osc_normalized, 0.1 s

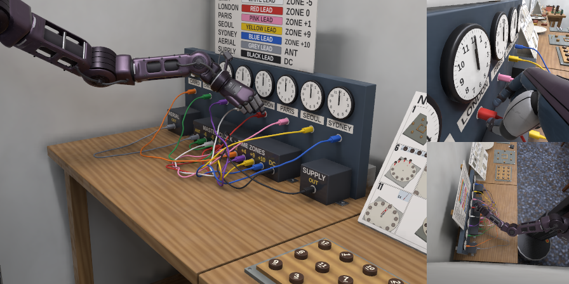R 65 -812 149, 19 -63 -76, -96 -29 1, 8, tips 9 25 103, 13 55 105, 6 37 54, -8 33 48, -18 33 43. Base. Camera -1184 -293 492, 91 -28 -31, -30 -95 0

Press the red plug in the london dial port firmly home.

[-0.039, 0.128, 0.049, 0.028, -0.001, 0.001, 0.58, 0.007, 0.004, 0.000, 0.001, -0.007, 0.004, 0.000, -0.009, 0.027, 0.000, 0.000, 0.021, 0.000, 0.006, 0.014, 0.000, 0.000, 0.000]
